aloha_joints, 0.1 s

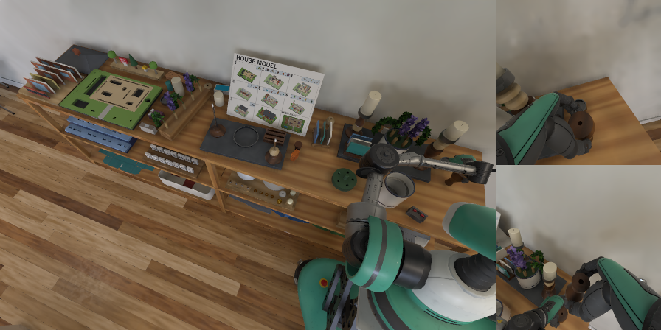R joints 131 51 -80 87 103 -80 39, 562 -167 1187, -6 35 -93, 99 17 1, 33, tips 15 20 124, 24 68 125, 6 68 125, -10 43 56, -22 42 51. L joints 105 6 -94 86 53 -70 105, 569 -162 895, 6 -35 -93, -99 -16 -1, 49, tips 15 -14 124, 24 -78 126, 6 -77 125, -10 -40 61, -21 -40 55. Torso joints 172. Base. Camera -168 455 1815, 45 19 -87, 35 -93 -2
[1.832, 0.101, -1.646, 1.504, 0.919, -1.223, 1.838, 0.51, 0.015, -0.014, 0.124, 0.024, -0.078, 0.126, 0.006, -0.077, 0.125, -0.010, -0.040, 0.061, -0.021, -0.040, 0.055, 2.282, 0.896, -1.402, 1.518, 1.802, -1.397, 0.673, 0.34, 0.015, 0.020, 0.124, 0.024, 0.068, 0.125, 0.006, 0.068, 0.125, -0.010, 0.043, 0.056, -0.022, 0.042, 0.051, 0.172, 0.000, 0.000, 0.000]

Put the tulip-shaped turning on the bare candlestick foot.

[1.888, 0.182, -1.604, 1.625, 0.979, -1.264, 1.811, 0.35, 0.016, -0.029, 0.122, 0.023, -0.070, 0.125, 0.006, -0.069, 0.124, -0.010, -0.040, 0.059, -0.021, -0.040, 0.054, 2.282, 0.897, -1.402, 1.520, 1.802, -1.396, 0.675, 0.19, 0.016, 0.036, 0.121, 0.023, 0.060, 0.124, 0.006, 0.060, 0.123, -0.011, 0.043, 0.056, -0.022, 0.042, 0.051, 0.172, 0.000, 0.000, 0.000]
